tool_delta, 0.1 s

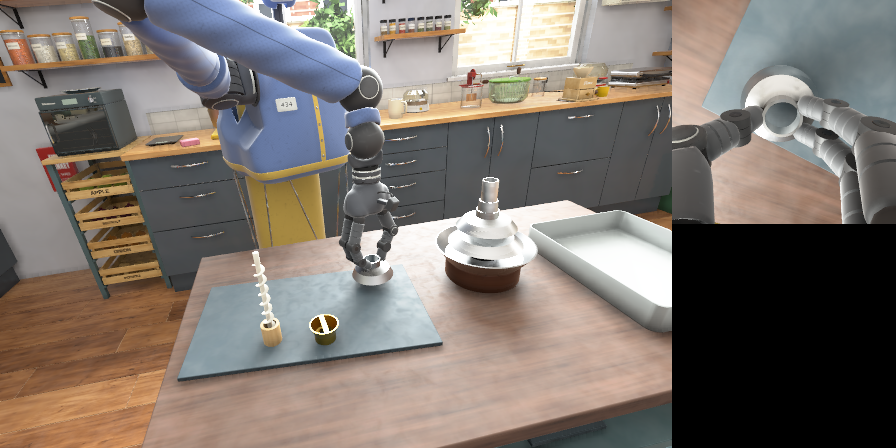R 45 416 706, 0 100 -7, -83 -4 -56, 30, tips 0 -31 176, 15 22 177, -15 21 178. Base. Camera 1275, -3 42 91, 100 8 0

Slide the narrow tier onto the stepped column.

R505496456500500500486t500521493i500489496m500483494 B500500500
